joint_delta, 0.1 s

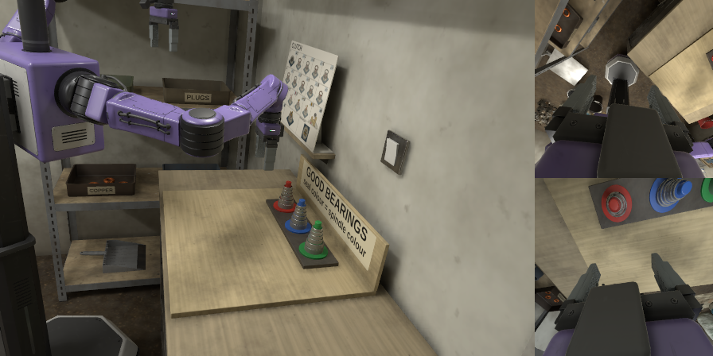R joints 68 79 119 98 -51 -121 95, 474 -457 1055, 0 0 -100, -59 -81 0, 94. L joints 150 6 48 69 12 -115 78, 492 50 1317, 0 0 -100, 0 -100 0, 94. Torso joints 819. Base. Camera -412 -1122 1481, 74 54 -40, 62 -78 11

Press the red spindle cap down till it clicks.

done
